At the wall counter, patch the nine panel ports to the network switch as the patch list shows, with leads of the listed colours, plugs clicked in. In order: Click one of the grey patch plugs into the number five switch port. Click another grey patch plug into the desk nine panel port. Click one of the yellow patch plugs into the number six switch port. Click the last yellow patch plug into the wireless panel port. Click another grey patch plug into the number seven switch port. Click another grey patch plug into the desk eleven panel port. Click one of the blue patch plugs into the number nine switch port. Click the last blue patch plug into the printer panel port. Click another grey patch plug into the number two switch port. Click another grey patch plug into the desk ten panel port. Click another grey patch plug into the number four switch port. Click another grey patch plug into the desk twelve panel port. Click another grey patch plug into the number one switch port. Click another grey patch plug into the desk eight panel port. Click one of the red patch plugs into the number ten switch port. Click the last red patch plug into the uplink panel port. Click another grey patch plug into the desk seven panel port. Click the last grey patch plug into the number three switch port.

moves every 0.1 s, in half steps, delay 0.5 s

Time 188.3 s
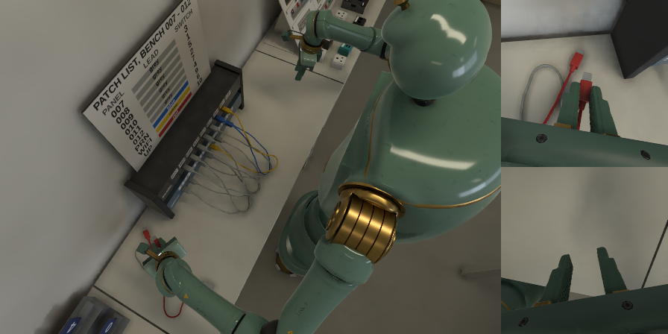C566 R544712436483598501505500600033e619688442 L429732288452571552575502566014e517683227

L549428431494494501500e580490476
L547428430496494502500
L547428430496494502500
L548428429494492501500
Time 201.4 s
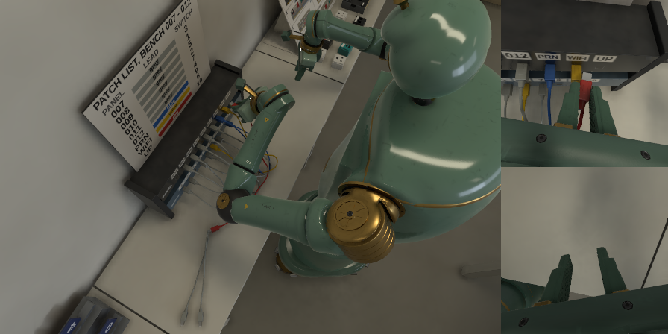C566 R544712436483598501505500600033e619688442 L491699393445571544562500578014e493679305

L500558497
L501558498
L501556498
L500554500e501504496
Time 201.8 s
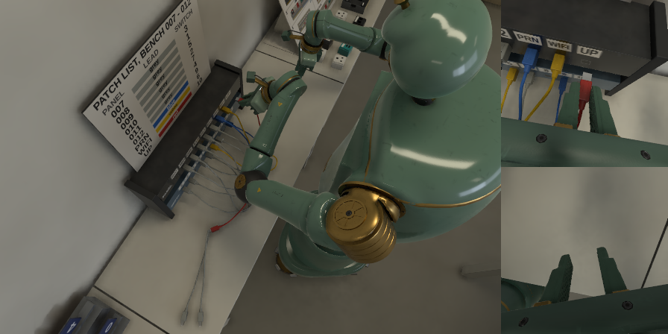C566 R544713436483598501505500600033e619688442 L495703399438571533547500588014e503683316

L496554502e500502497
L489550504
L485542506
L489524504
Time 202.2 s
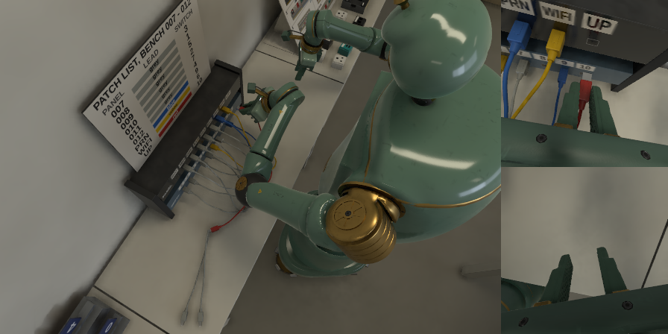C566 R544713436483598501505500600033e619688442 L495715399438571533547500588014e503684314

hold
hold
hold
hold
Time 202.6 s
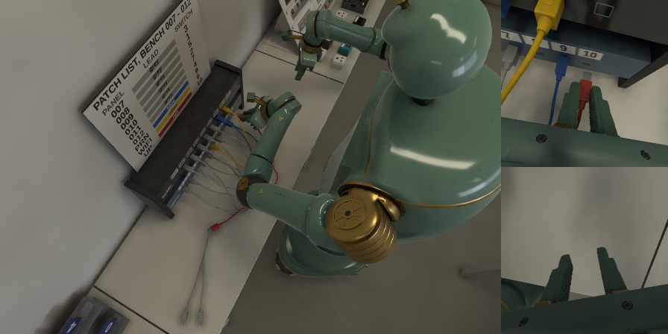C566 R544713436483598501505500600033e619688442 L494727400438571533547500588014e504685314

hold
hold
hold
hold
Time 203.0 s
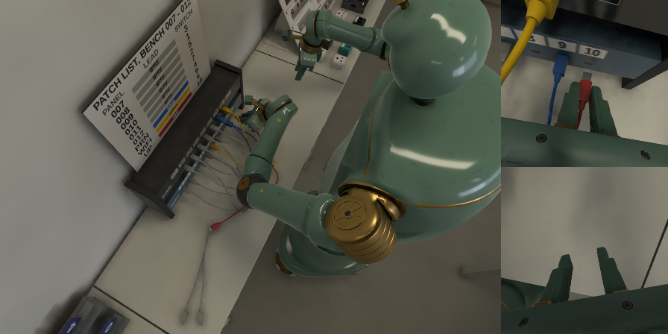C566 R544712436483598501505500600033e619688442 L492730400438571533547500588014e504685314

hold
L498500503
L495500503
L492502504
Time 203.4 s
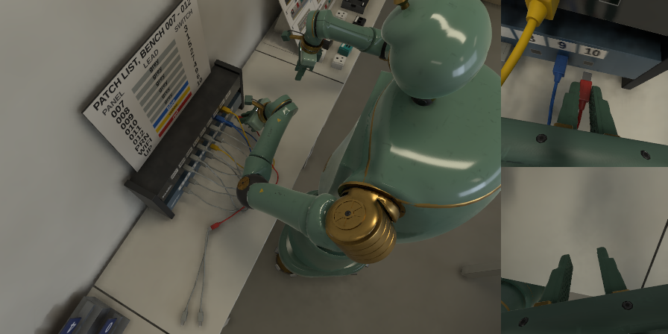C566 R544713436483598501505500600033e619688442 L492730400438571533547500588014e504685314

L490502503
L489500504
L491498505502500501500
L492500504
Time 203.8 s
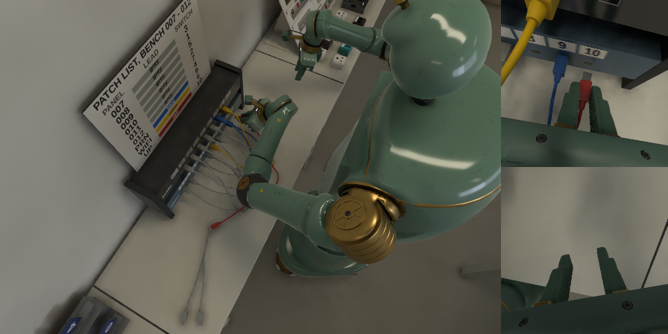C566 R544713436483598501505500600033e619688442 L492730401438571533547500588014e504685314

L492500504
L492500504
L491498505
L491500505
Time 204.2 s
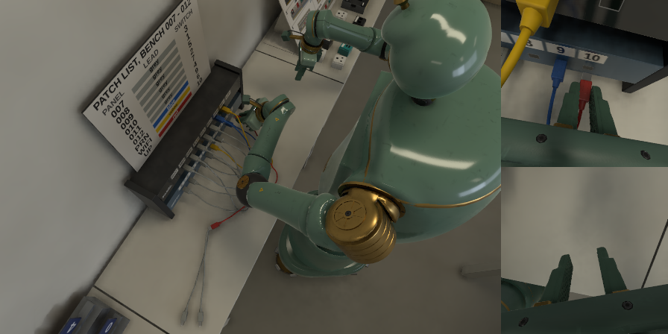C566 R544713436483598501505500600033e619688442 L490730401438571533547500588014e503684314

L488500506
L487500507e493488505
L487500507
L485500509
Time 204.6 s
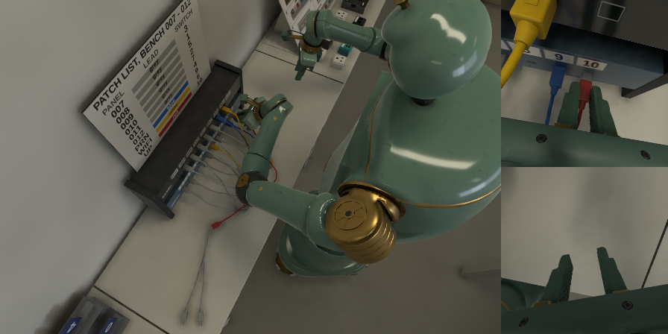C566 R544712436483598501505500600033e619688442 L488730402437571533547500588014e503684315

L484500508
L488500506
L495500503
L503500500
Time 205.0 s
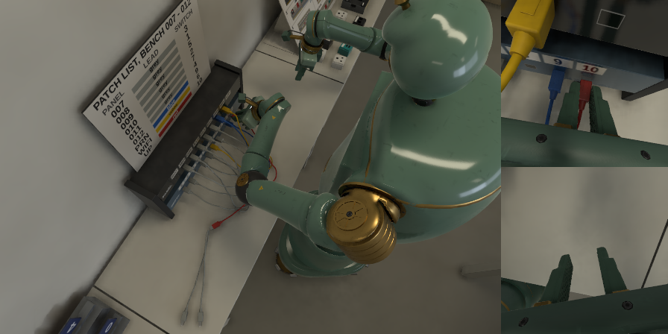C566 R544712436483598501505500600033e619688442 L487730403438571533547500588014e503683316

L507500498
hold
hold
L501498498500500500500
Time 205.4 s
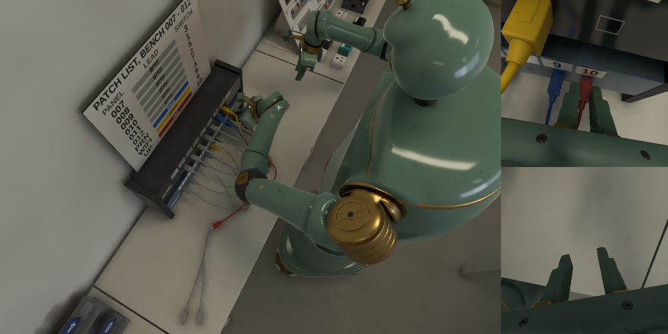C566 R544712436483598501505500600033e619688442 L486730404438571533547500589014e502682316

hold
hold
hold
hold
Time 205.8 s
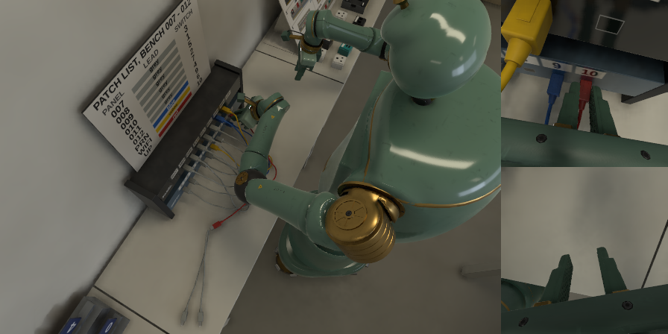C566 R544713436483598501505500600033e619688442 L486730404437570533547500588014e502682316

hold
L501498498
hold
hold
L501498498500500500511
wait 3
L509496495
L534484483
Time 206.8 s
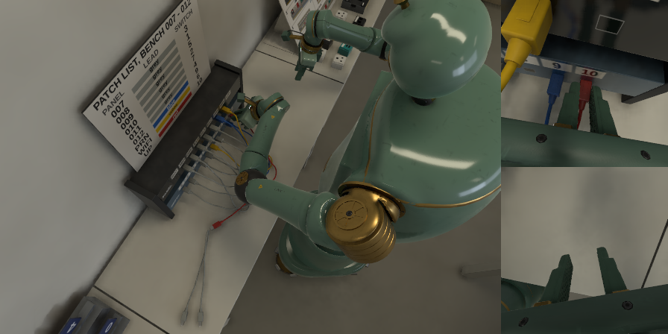C566 R544713436483598501505500600033e619688442 L486730404437570533547500588014e503682316

L558470472500500500510
L568462465e512526481
L565452459e515526481
L550436456498496499500e519528482
L529424447498492499500e523530480
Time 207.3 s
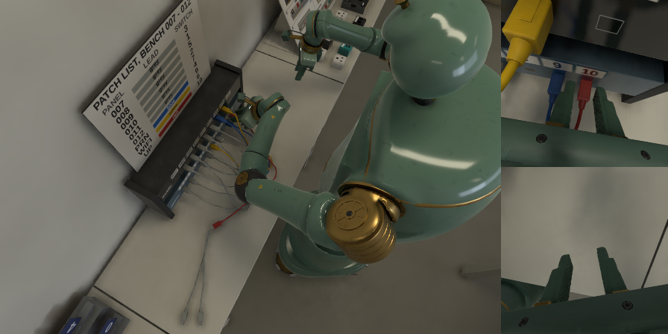C566 R544713436483598501505500600033e619688442 L487730403437570533547500588025e503683316

L502418436500488500500
L482432422499484502500
L469470404499480502500e527544443
L464504390499476502500e519540424
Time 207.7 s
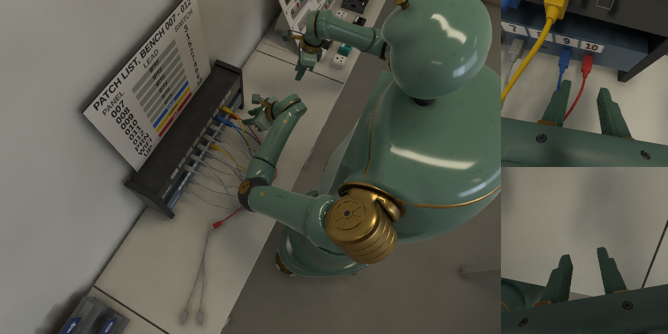C566 R544713436483598501505500600033e619688442 L499723396437570533547500588035e505688312

L463518385499476502500e515534413
L465518383499476502500e523532409
L463518382499474502500e530530407
L463520382499474502500e524518407
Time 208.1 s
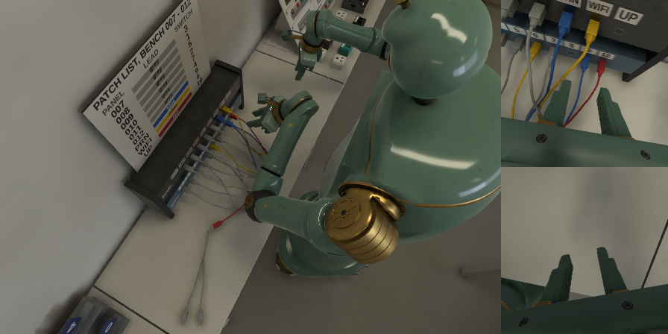C566 R544713436483598501505500600033e619688442 L501707383436571529541499591035e510695306

L463520382499474502500e513504403
L463520385499476502500e504492401
L463520385499476502500e498482399
L463522385498476499500e495470397
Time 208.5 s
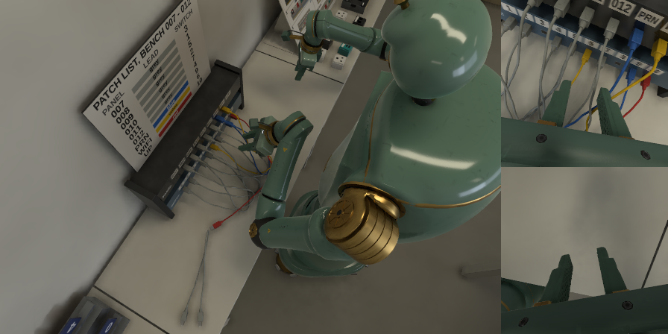C566 R544713436483598501505500600033e619688442 L494709361432571519526499596035e513702288

L463524385498476499500e493458395
L468536396500478500500e491448401
L476560417499484502500e489450420
L483580444499488502500e492462448
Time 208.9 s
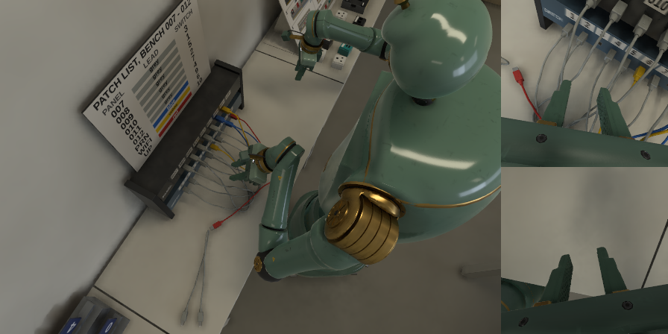C566 R544712436483598501505500600033e619688442 L486713337430571507509499600035e515703268

L491590473e496484479
L499578492
L503544500
hold
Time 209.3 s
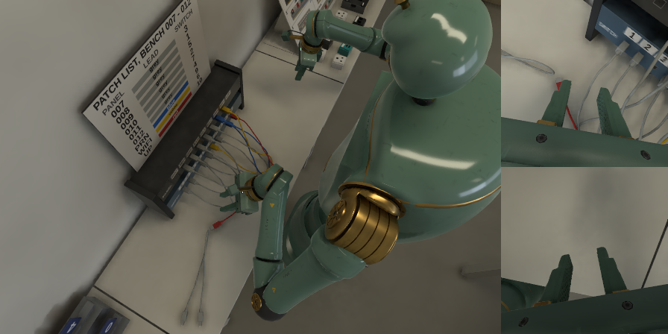C566 R544712436483598501505500600033e619688442 L479719314430571496493500600035e513695246

L502500501
hold
L496506499501500493500
L486522499502500481500
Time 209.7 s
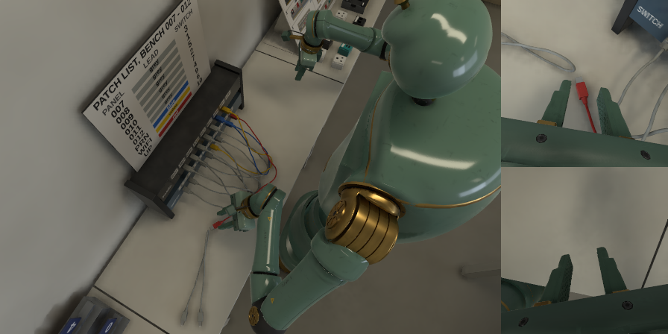C566 R544713436483598501505500600033e619688442 L476736307429570491488500599035e512690240

L478534498504498475500
L480538497
L488532496501500493500
L497516498
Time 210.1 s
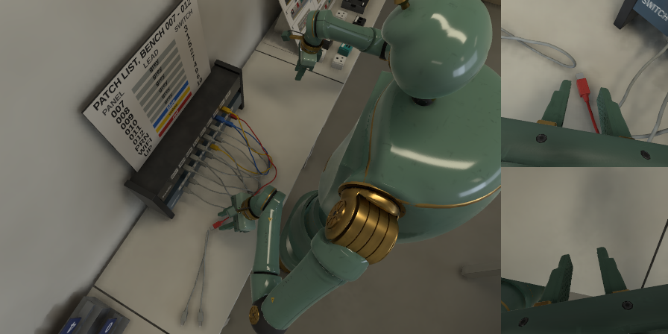C566 R544712436483598501505500600033e619688442 L476738307430571491488500599035e513691240

hold
hold
L500500500500500500465
hold
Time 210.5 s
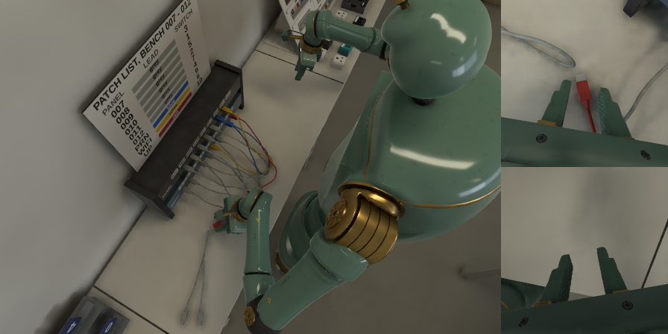C566 R544713436483598501505500600033e619688442 L472745306439579492487500599035e510688240

hold
hold
hold
hold
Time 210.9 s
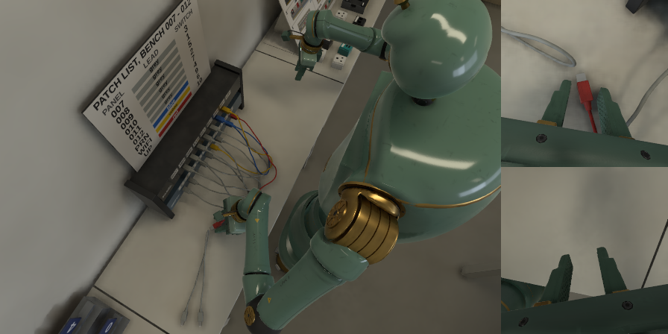C566 R544713436483598501505500600033e619688442 L472746306440579492487500599034e510688240

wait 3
L511468506501508506500e496492492
L519436515500516513500e496488489
L522416527499524517500e495490493
L519414540499528517500e490494503
L514412554499532514500
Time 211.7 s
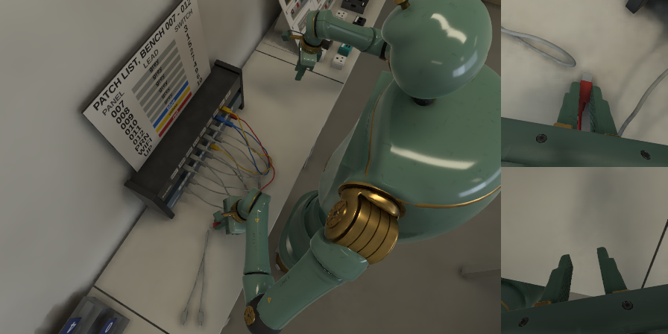C566 R544712436483598501505500600033e619688442 L472746306440579492487500599014e510689240

L510410561500536513500
L511410567503536512500
L513416571503534512500e474500536
L516432584502526507500e475516564
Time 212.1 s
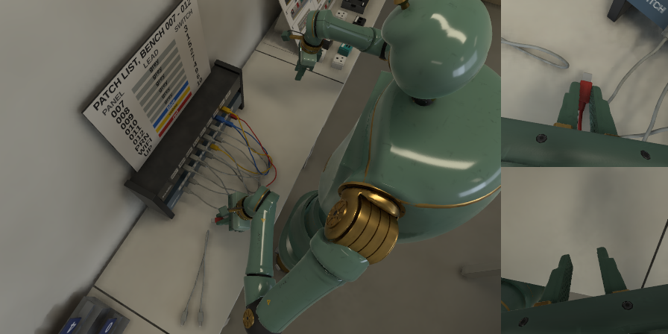C566 R544712436483598501505500600033e619688442 L475735309434575499497500600014e509687238

L519448596502520504500e484534592
L521464606500514500500e495546613
L526476607500508497500e506544622
L526482607500506497500e512534624
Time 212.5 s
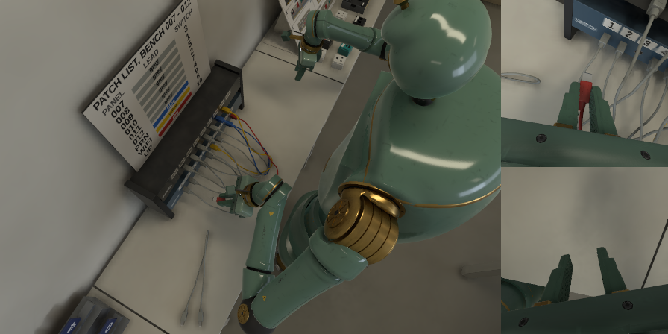C566 R544713436483598501505500600033e619688442 L478717321429568516522500598014e505686241

L526482607500506497500e516524619
L526482607500508497500e517512615
L527482605500506497500e516498609
L527482605500506497500e511488605
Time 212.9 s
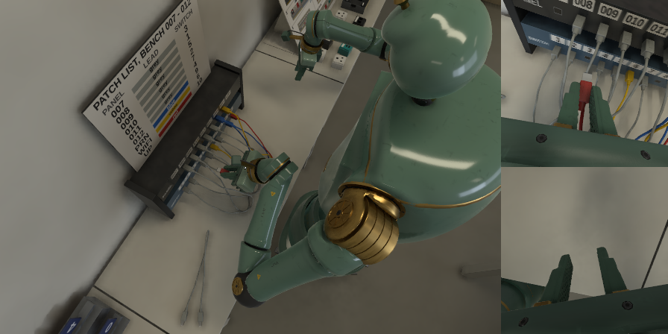C566 R544713436483598501505500600033e619688442 L482706340430566527536500593014e502692259

L524482605500508497500e509478599
L524484605498508496500e508470593
L523486600501506496500e506462586
L519506583501506496500
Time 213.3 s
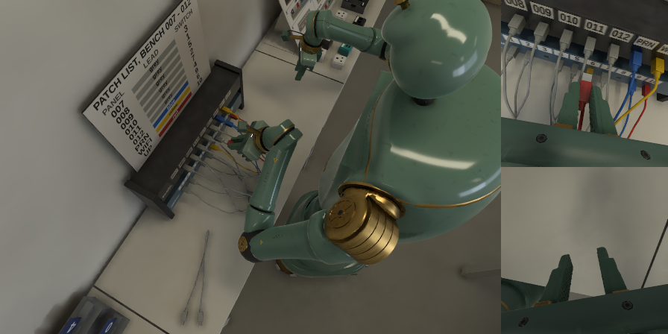C566 R544713436483598501505500600033e619688442 L487702363433568529540500592014e506698284

L510526561
L493540538
L480544520
L482530506
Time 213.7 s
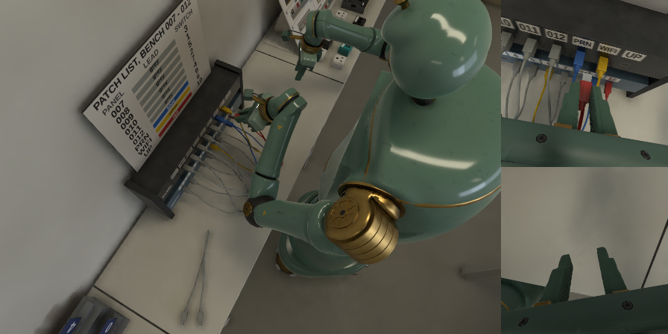C566 R544712436483598501505500600033e619688442 L492699385435570531544501590014e509694306

L490514500
hold
L500500497
hold
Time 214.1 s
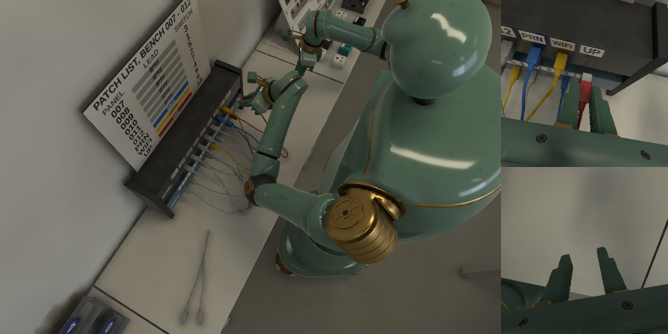C566 R544713436483598501505500600033e619688442 L495703399437571533546500589014e509688316

hold
L497500500
L496500502
L492500504
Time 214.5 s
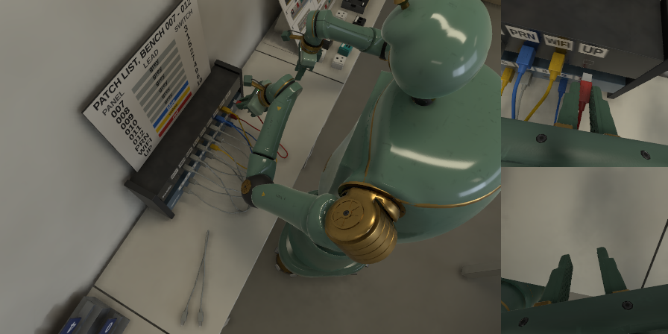C566 R544712436483598501505500600033e619688442 L492707400438571533547500588014e507687315

L489502504498500499500
L489502504
L492500504
L492500504e489490501
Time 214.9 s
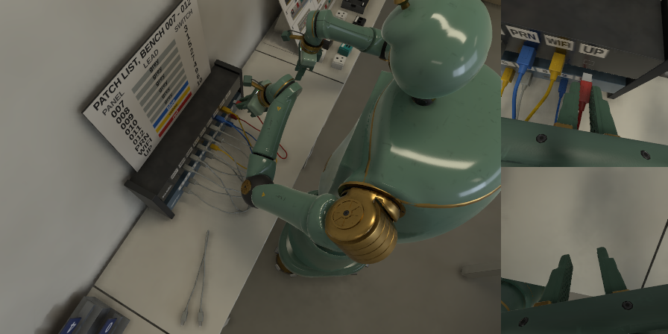C566 R544713436483598501505500600033e619688442 L492707400438571533547500588014e507687315

L489500504
L489500504
L489498504
L492498504
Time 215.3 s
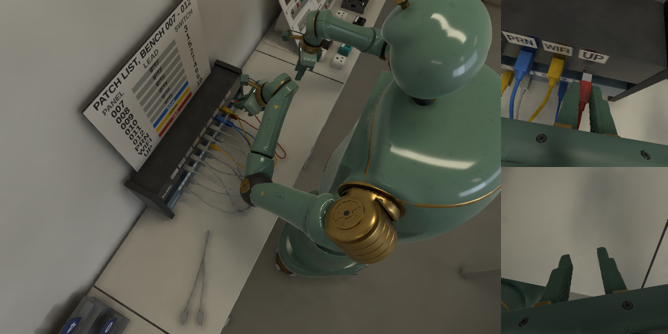C566 R544713436483598501505500600033e619688442 L490707401438571532547500589014e506686315

L489500504
L488500506
L485500506
L485500506
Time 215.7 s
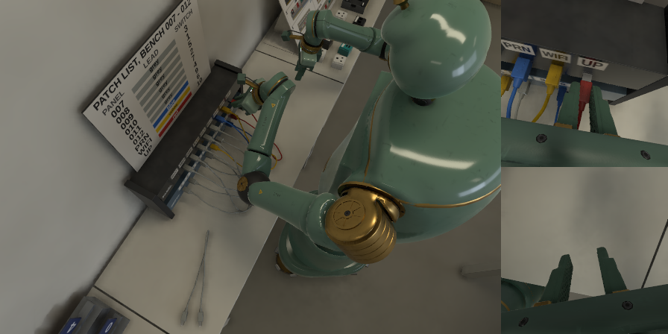C566 R544713436483598501505500600033e619688442 L488707402438571533547500588014e504684316

L481500508
hold
L489500504502500501500
L498500499
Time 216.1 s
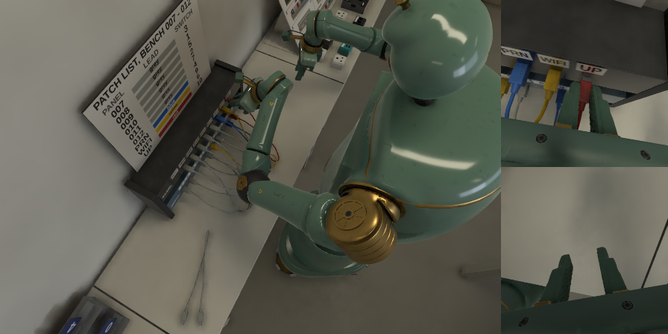C566 R544712436483598501505500600033e619688442 L487707403438572532547500588014e504683316

L502500497
L505500497
hold
hold
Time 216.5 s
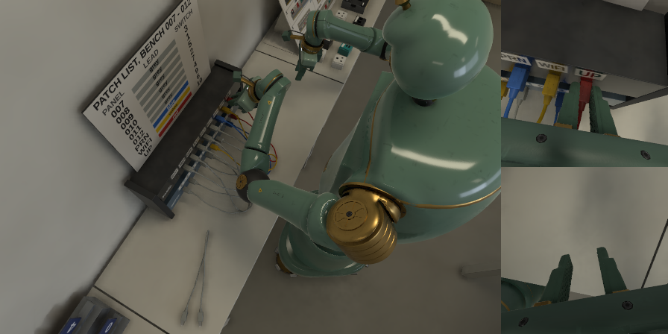C566 R544712436483598501505500600033e619688442 L485707403439572532547500588014e503683317

L501498498500500500500
hold
hold
hold
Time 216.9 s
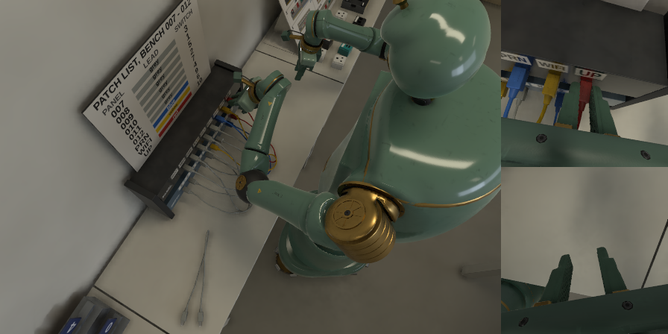C566 R544713436483598501505500600033e619688442 L485707403438571533547500588014e503683316

hold
hold
L501498498
hold
L501498498500500500511
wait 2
L500500500
L504496498
L521476486
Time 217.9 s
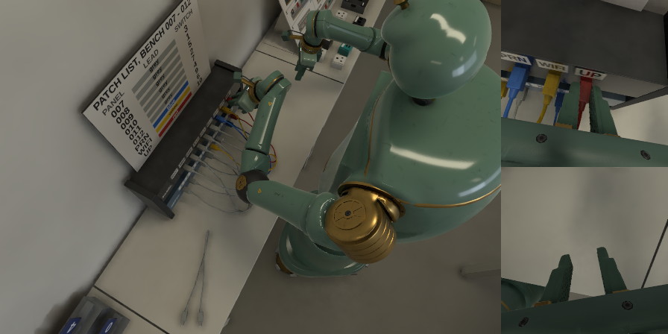C566 R544713436483598501505500600033e619688442 L485707403438571533547500588014e503683316

L536456467498498499503
L521458438500494500500
L495472412500490503500e504536450
L470490395500486503500e496536431
L460500389499484502500e496534421
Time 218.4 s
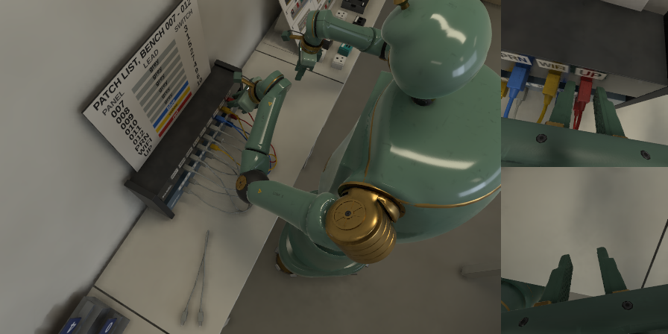C566 R544713436483598501505500600033e619688442 L486707403438571533547500588025e503683316

L458506388499484502500e495530415
L458506388500484503500e494524411
L456506387500484503500e494518407
L455506386499484502500e496508405
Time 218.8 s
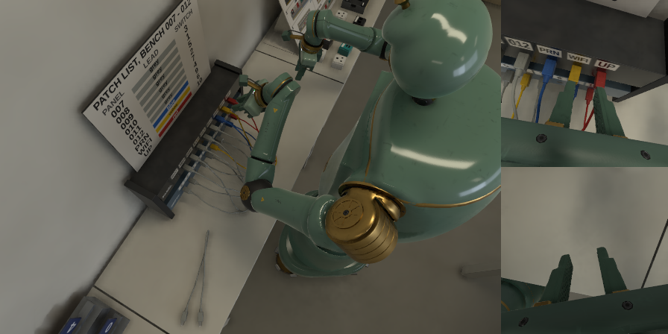C566 R544713436483598501505500600033e619688442 L489699392437571531544500590025e506689311

L456506387499484502500e494498401
L456506387500484503500e492490397
L456512387500484503500e493480393
L457518390499484502500e495470389
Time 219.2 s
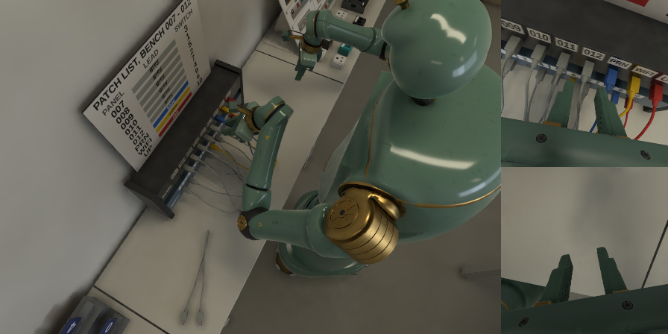C566 R544713436483598501505500600033e619688442 L481700369433570525535499594028e504695293

L460532395499484502500e499460388
L462548399499486502500e507454391
L464558406500488503500e513452399
L466564410500488503500e516452411
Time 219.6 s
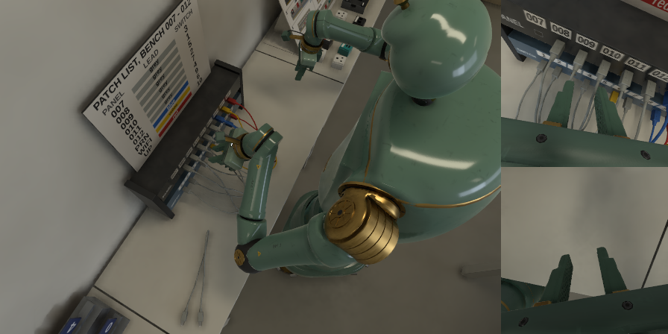C566 R544713436483598501505500600033e619688442 L472701346430569518525499597028e502695272

L468568414499488502500
L470570418499488502500
L476576433500490500500
L487578449500492500500
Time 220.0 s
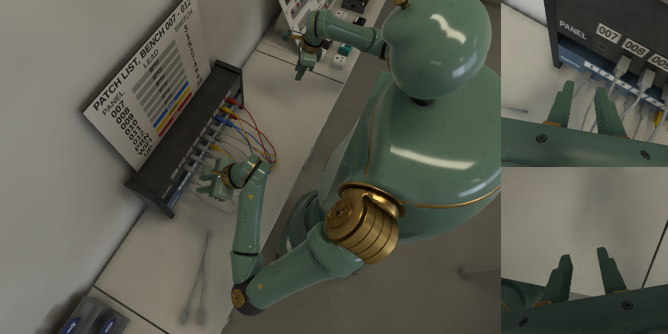C566 R544712436483598501505500600033e619688442 L463707325428568510514500599028e502688249

L500576464500492500500
L515570471500492500500e517514498
L539552470500488500500e521514493
L558532464500484500500e528512487
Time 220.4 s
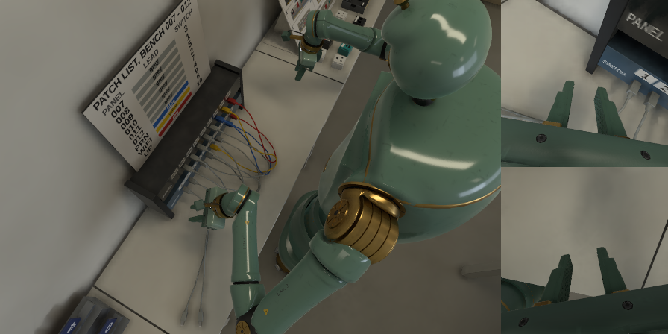C566 R544712436483598501505500600033e619688442 L456721307426567504505500600028e506679233

L571514462500482500500e535510482
L570504463500484500500e534508483
L544500476499490502500e521504489
hold
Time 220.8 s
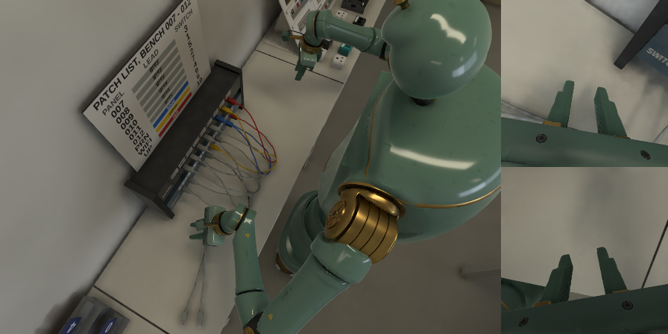C566 R544713436483598501505500600033e619688442 L455738298426567499499500600028e509680230

L501500498
hold
L499498494500496500505
L489492471501484498500
